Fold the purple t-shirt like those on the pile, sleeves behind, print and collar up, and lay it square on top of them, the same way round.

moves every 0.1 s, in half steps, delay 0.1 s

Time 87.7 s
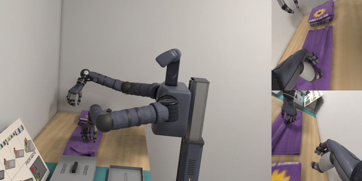C512 R411638766500600500452500412031t515523624i521570625m504570625r488571622l473572609e496609797 L452671696517598495558486420032t515476624i521430626m504430625r487430621l473428609e475611600

L499500540e486496538
L499500537
L499498537
L499498537
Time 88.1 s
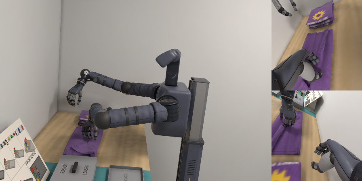C512 R411638766500600500452500412031t515523624i521570625m504570625r488571622l473572609e496609797 L451671703517598495558486420032t515477624i521430626m504430625r487430621l473428609e473610606

L502500537
L502500537
L502500537
L501500535
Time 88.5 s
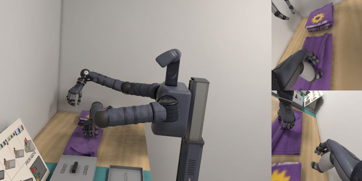C512 R411638766500600500452500412031t515523624i521570625m504570625r488571622l473572609e496609797 L452671711517598495558486420032t515476624i521430626m504430625r487430621l473428609e472611614

L501500533
L501500527
L501500518
L501500510
